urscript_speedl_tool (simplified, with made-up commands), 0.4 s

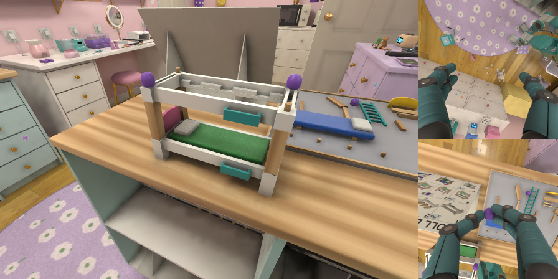R 251 -38 552, 3 98 22, 99 0 -16, 12, tips 0 -15 145, 12 13 146, -12 15 146. L -409 -39 -232, 0 100 0, 100 0 -7, 112, tips 0 66 145, 12 -64 147, -12 -64 147. Base. Head -46 35. Camera 1057, 0 57 82, 100 0 0

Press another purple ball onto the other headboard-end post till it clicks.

right: speedl(in_tool([-0.154, -0.211, -0.057, 0.00, 0.00, 0.00]), a=5)
right: rq_move(255)
right: set_thumb([0.000, 0.000, 0.000])
right: set_index([0.000, 0.000, 0.000])
right: set_middle([0.000, 0.000, 0.000])
left: speedl(in_tool([0.000, 0.000, 0.000, 0.00, 0.00, 0.00]), a=5)
left: rq_move(27)
left: set_thumb([0.000, 0.000, 0.000])
left: set_index([0.000, 0.000, 0.000])
left: set_middle([0.000, 0.000, 0.000])
set_base([0.000, 0.000, 0.000])
set_head([0.00, 0.00])
